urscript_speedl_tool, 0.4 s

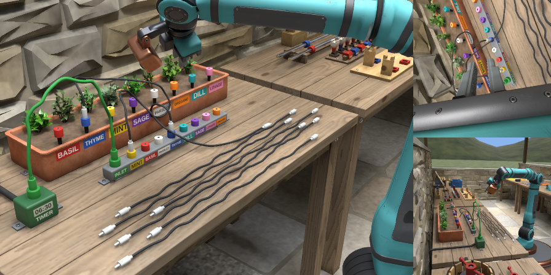R -59 392 1164, -4 77 64, 49 57 -66, 19. Camera 1527, 0 46 89, 100 -1 0

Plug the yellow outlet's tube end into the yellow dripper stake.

speedl(in_tool([0.114, -0.039, 0.059, -0.06, 0.14, 0.72]), a=5)
rq_move(211)
